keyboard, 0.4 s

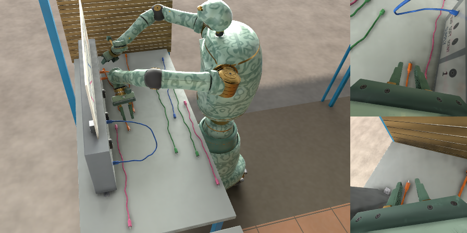R -387 1087 1529, -53 77 35, 62 8 78, 34. L -199 1090 1056, 26 76 -59, -91 0 -40, 31. Base. Camera 1157, 2 71 70, 100 -3 0

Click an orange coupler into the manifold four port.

R> a2 f2 L> s1
